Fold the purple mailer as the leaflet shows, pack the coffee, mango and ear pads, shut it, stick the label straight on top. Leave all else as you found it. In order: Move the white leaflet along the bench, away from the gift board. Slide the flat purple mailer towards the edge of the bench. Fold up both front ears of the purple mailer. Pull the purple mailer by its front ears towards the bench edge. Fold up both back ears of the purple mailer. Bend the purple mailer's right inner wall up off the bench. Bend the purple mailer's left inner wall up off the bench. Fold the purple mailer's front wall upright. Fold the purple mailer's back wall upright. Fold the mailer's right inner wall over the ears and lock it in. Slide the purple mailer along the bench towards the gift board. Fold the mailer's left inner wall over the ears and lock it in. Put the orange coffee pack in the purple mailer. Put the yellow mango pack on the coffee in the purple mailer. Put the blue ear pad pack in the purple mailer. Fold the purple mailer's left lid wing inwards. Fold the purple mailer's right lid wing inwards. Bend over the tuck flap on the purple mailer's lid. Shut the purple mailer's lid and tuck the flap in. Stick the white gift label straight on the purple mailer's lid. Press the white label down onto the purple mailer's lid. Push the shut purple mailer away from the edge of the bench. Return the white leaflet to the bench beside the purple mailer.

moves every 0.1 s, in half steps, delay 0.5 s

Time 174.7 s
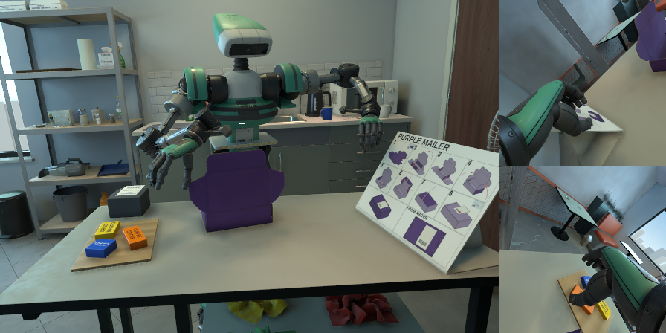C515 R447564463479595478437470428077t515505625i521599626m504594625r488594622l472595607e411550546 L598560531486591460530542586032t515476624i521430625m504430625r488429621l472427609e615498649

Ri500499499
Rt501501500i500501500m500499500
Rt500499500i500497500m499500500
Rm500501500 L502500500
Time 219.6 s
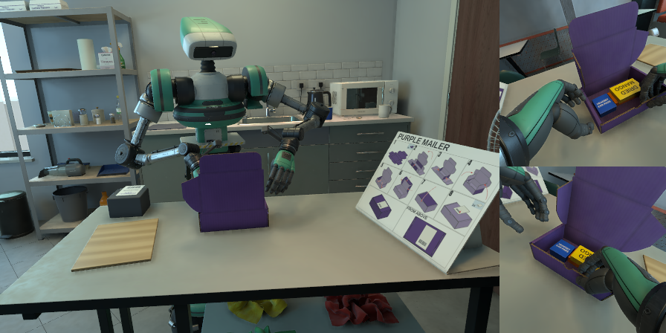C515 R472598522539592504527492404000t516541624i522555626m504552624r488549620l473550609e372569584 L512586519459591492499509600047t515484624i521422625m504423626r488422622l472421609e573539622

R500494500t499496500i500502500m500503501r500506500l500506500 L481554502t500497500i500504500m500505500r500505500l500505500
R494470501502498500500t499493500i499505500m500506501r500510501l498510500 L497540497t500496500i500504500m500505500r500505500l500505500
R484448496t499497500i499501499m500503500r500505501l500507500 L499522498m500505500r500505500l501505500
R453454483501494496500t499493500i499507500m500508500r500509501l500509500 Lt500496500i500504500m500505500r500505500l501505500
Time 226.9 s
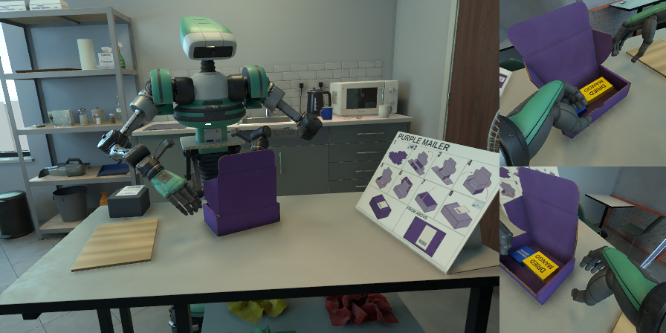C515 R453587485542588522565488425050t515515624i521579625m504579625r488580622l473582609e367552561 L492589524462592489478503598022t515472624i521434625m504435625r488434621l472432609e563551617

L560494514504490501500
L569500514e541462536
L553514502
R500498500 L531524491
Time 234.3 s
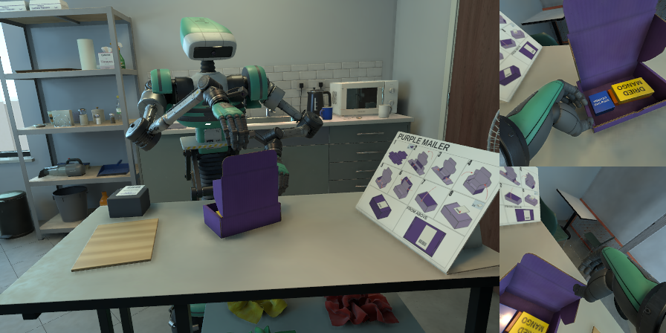C515 R492542484512597480548477416030t515524624i521570626m504570626r488570622l473572609e403541541 L511593524461590481449496586028t518476624i522435624m504431625r488430621l473428609e566551624

R502508490 Li500496501
R502506490 Lt497500500
R500504492 Lt497499500
Lt497498500i499497501
Lt497496500m500501500
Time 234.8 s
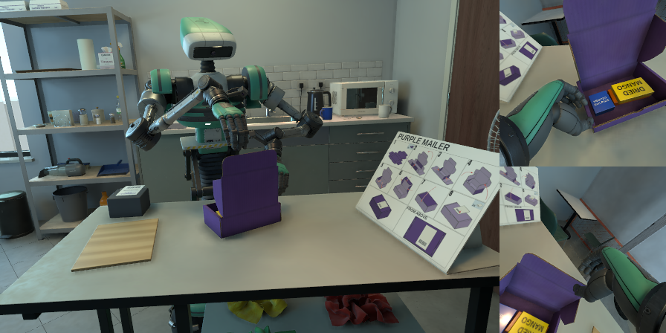C515 R492542484512597480548477416030t515524624i521570626m504570626r488570622l473572609e403541541 L511593524461590481450496586028t518476624i521435624m504431625r488430621l473428609e566551624

Rt500501500i500498500m500498500r500499500 Lt497495500i499498501
R503518495500500500500r500495500l500495500
R504540491498500500500t501509498i500494499m500497499r500493500l500493500e488512507
R504546491499500498500t500503500i500496500m500496500r500498500l500498500 Lt498497500i500498501
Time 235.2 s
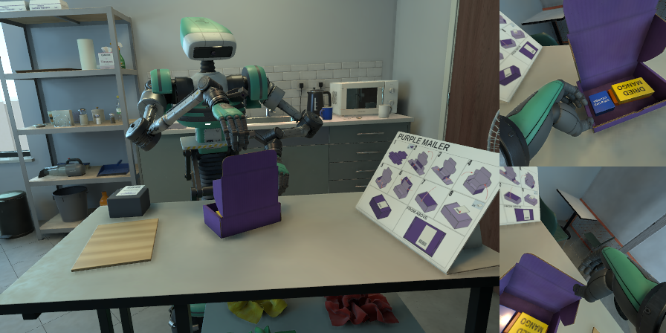C515 R492543483512597480548477416030t515524624i521570626m504570626r488570622l473572609e403541541 L511593524461590481449496586029t518476624i522435624m504430625r488430621l473428609e566551624

R504536493499500498500t500503501i500495500m500494500r500495500l500496500 Lt497498500i500497501
R503520495t500501501i500495500m500495500r500495500l500495500 Lt497499500m500499500
Rt500504500i500494500m500494500r500495500
Rt500506500i500495500m500494500r500495500l500496500 Li499496501
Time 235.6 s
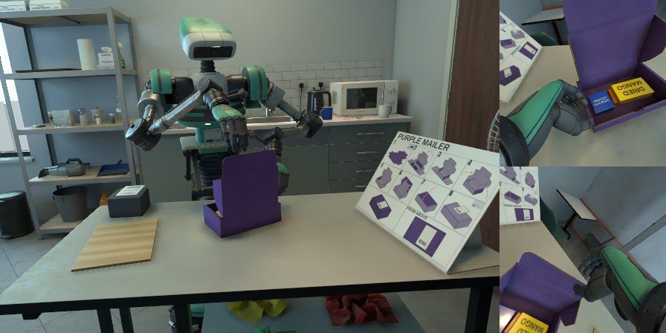C515 R492545483512597479548476416028t515525624i521568626m504568626r488567622l473569609e403541541 L511593524461590481450496586028t518476624i521434624m504431625r488430621l473428609e566551624

Ri500495500m500494500r500495500l500496500 Lt497500500
R499504498493500496500t500505500i500494500m500494500r500494500l500496500
R495506505481500491500t500505500i500494500m500494500r500494500l500496500 Lt497499500
R491510512475500486500t500506500i500495500l500496500 Lt498496500i500497501m500501500
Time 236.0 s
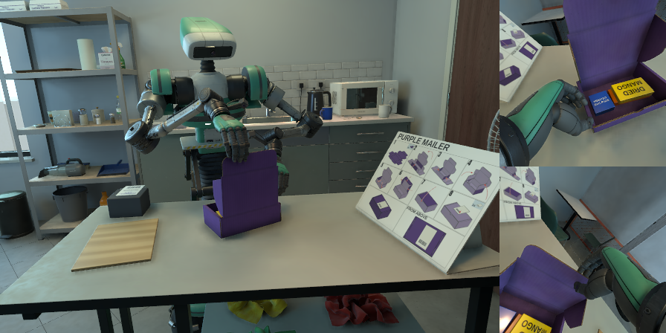C515 R493551482513597478548474416016t515530625i521561625m504562625r488561622l473563609e401544543 L511593524461590481450496586028t518476624i521435624m504431625r488430621l473428609e566551625

R490510514471500483500t500508497i500495498m500498498r500498499l500493500 Lt498494500i500498501
R490514514469500482500t502522490i499488494m501495496r501495498l500493500
R491516512469500482500t504534482i499482491m501491495r501494497l500497500
R493518513469500482500t505536480i499481490m501490495l502497499 Lt497497500
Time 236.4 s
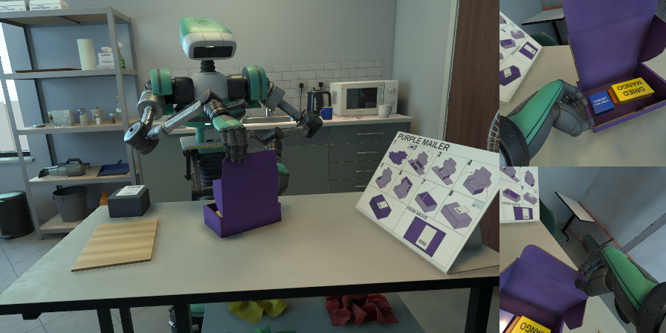C515 R493551483515595474547470417003t515536625i521554626m504554626r488555622l473558609e400545543 L511593523461590481450496586029t518476624i521435624m504430625r488430621l473428609e566551624

R493522511470500480500t505535481r501494497 Lt497498500i499498501
R492524508470500480500r501493497 Lt497499500i499497501m500499500
R494526509470500478500t505534482e481540555
R494532509470500478500 Lt497500500
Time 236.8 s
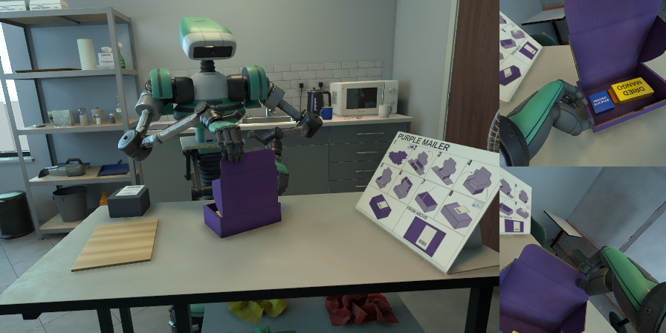C515 R491551486526584453542446427000t515538624i520551625m504552625r488553622l471553610e392552550 L511593524461590481450496586028t518475624i522434624m504431625r488430621l473428609e566551625

R494538509470500478500
R494542507472500479500 Li500496501
R495548505472500479500e516542572 Lt497500500
R495552503472500479500l503497499e515528551
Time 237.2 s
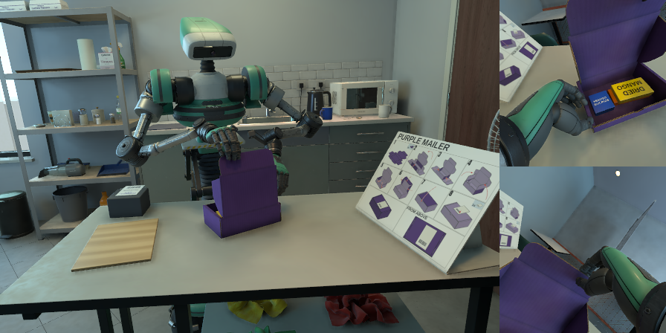C515 R489552489536567435534425443000t515539624i520552625m505552625r487554622l472554610e385560559 L511593524461590481450496586028t518475624i521434624m504431625r488430621l473428609e566551624

R498554500472500481500 Lt497499500i499497501
R501552496472500481500 Lt497497500i499498501m500501500
R502552490472498481500 Lt497496500
R503546488474498481500t504534482r501496498l499500500
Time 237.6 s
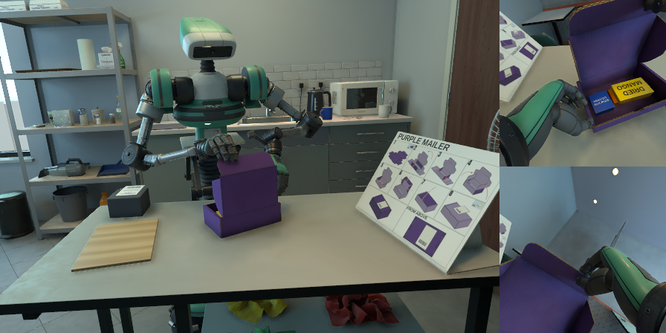C515 R487555492544543421522410463000t515540623i520552625m505552625r487553622l472553610e383569573 L511593524461590480449497586028t518475624i521434624m504430625r488430621l473428609e566551625

R505540489479498487500t504533483i500482492m500491496
R504532491489498493500t501517494i500491497m500495498r500499499 Lt498497500
R504522493502498500500t501500500i500499500m500499500r499500500l501500500 Lt497499500
R502512492515500506500t500499500i500500499m500500499r500501500l501501500 Li500497501m500499500
